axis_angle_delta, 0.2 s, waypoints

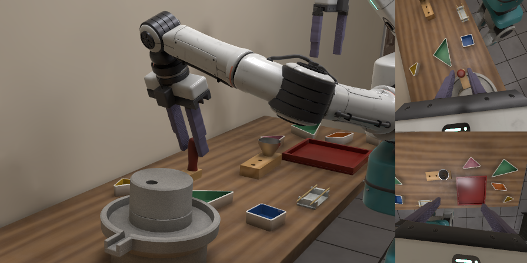R 381 -318 351, 1 0 -100, -20 -98 0, 128. L 424 379 212, -9 -40 -91, -97 23 0, 40. Base. Camera -129 1367 553, 47 -84 -26, -87 -50 5

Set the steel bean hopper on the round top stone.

right position: 0.0 0.0 0.0
left position: 0.0 0.0 2.0; rotation: 0.72 0.32 0.61 0.3
base: 0.0 0.0 0.0
